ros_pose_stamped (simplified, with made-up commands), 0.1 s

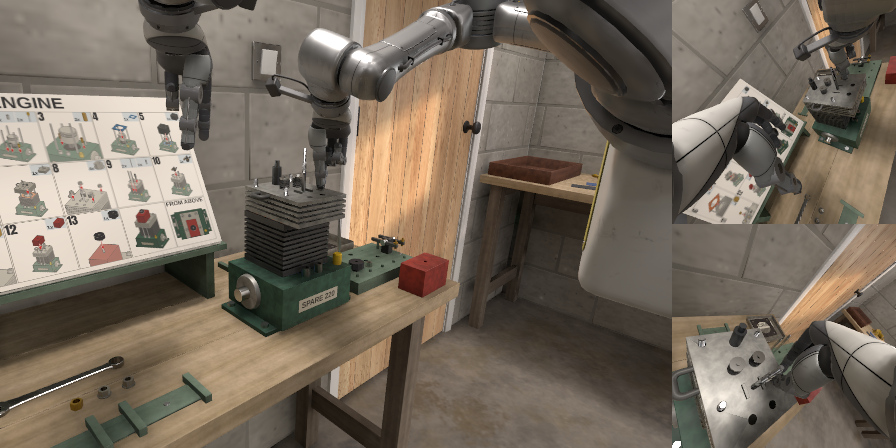R 609 -70 258, 0 0 -100, 59 -81 0, 0, tips 17 40 134, 17 63 134, 7 48 72, -11 45 64. L 594 195 352, 0 0 -100, -81 58 0, 66, tips 11 -2 135, 22 -102 137, 6 -67 122, -11 -44 71. Base. Camera 42 512 422, 64 -71 -29, -73 -68 6
right_pose: {position: {x: 0.6087, y: -0.0699, z: 0.2582}, orientation: {x: 0.951, y: 0.309, z: 0.002, w: 0.000}}
right_gripper: {position: 0.0000}
right_thumb: {thumb_x: 0.0169, thumb_y: 0.0402, thumb_z: 0.1339}
right_index: {index_x: 0.0172, index_y: 0.0629, index_z: 0.1341}
right_middle: {middle_x: 0.0074, middle_y: 0.0480, middle_z: 0.0716}
right_ring: {ring_x: -0.0106, ring_y: 0.0455, ring_z: 0.0638}
left_pose: {position: {x: 0.5937, y: 0.1953, z: 0.3525}, orientation: {x: -0.458, y: 0.889, z: -0.001, w: 0.001}}
left_gripper: {position: 0.0663}
left_thumb: {thumb_x: 0.0105, thumb_y: -0.0019, thumb_z: 0.1350}
left_index: {index_x: 0.0222, index_y: -0.1018, index_z: 0.1368}
left_middle: {middle_x: 0.0063, middle_y: -0.0670, middle_z: 0.1223}
left_ring: {ring_x: -0.0110, ring_y: -0.0435, ring_z: 0.0712}
base: {forward: 0.0000, left: 0.0000, turn_left: 0.000}

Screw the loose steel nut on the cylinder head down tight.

right_pose: {position: {x: 0.6095, y: -0.0708, z: 0.2550}, orientation: {x: 0.951, y: 0.308, z: 0.001, w: 0.000}}
right_thumb: {thumb_x: 0.0171, thumb_y: 0.0465, thumb_z: 0.1326}
right_index: {index_x: 0.0168, index_y: 0.0619, index_z: 0.1337}
right_middle: {middle_x: 0.0073, middle_y: 0.0482, middle_z: 0.0712}
right_ring: {ring_x: -0.0107, ring_y: 0.0458, ring_z: 0.0633}
left_pose: {position: {x: 0.5942, y: 0.1951, z: 0.3523}, orientation: {x: -0.458, y: 0.889, z: 0.000, w: 0.002}}
left_gripper: {position: 0.0731}
left_thumb: {thumb_x: 0.0085, thumb_y: 0.0095, thumb_z: 0.1331}
left_index: {index_x: 0.0182, index_y: -0.1128, index_z: 0.1348}
left_middle: {middle_x: 0.0063, middle_y: -0.0470, middle_z: 0.0853}
left_ring: {ring_x: -0.0110, ring_y: -0.0433, ring_z: 0.0707}
base: {forward: -0.0001, left: 0.0000, turn_left: 0.000}
